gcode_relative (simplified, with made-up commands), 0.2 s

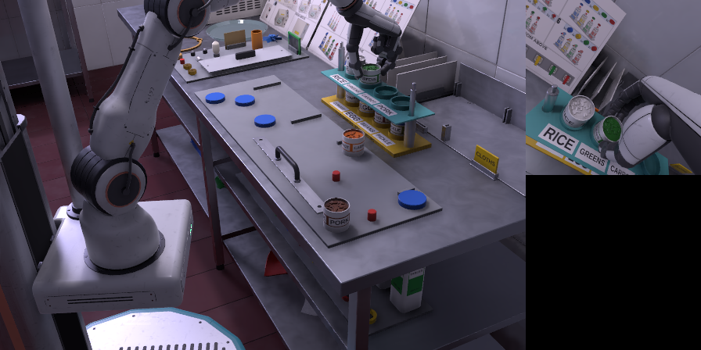R 655 460 139, 0 0 -100, 92 38 0, 46, tips 21 32 177, 34 99 178, 9 100 178, -15 60 80, -31 59 72. Camera 378 -976 722, -1 85 -53, 100 -2 -5

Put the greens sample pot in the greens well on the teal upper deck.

G91 G1 X0.0 Y0.0 Z0.0 A0.0 B0.0 C0.0 S49.5
M100 (thumb) -0.1 -2.2 0.1
M100 (index) 0.2 3.7 0.2
M100 (middle) 0.0 3.6 0.2
